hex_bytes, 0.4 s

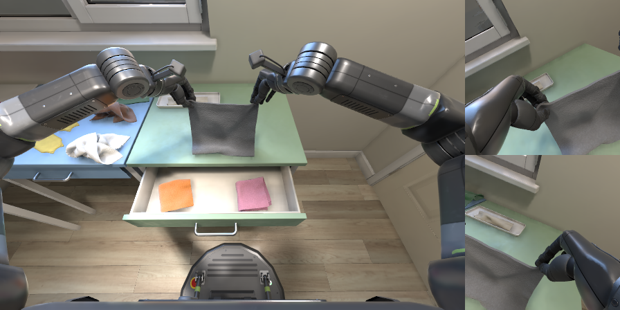R 69 324 439, -34 93 13, 0 -14 99, 0, tips 8 47 122, 19 50 125, 4 63 124, -13 52 122, -28 54 109. L -134 339 439, 29 95 12, -7 14 -99, 0, tips 17 -42 122, 22 -57 125, 4 -55 123, -13 -52 122, -28 -54 109. Base. Head 0 48. Camera 1291, 0 82 58, 100 0 0

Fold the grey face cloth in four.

7A890890182E7FE813FFF8008008008008008008008008008008008008008008007A36FB8FF7DF7E47E0FFF800800800800800800800800800800800800800800800800800800800800
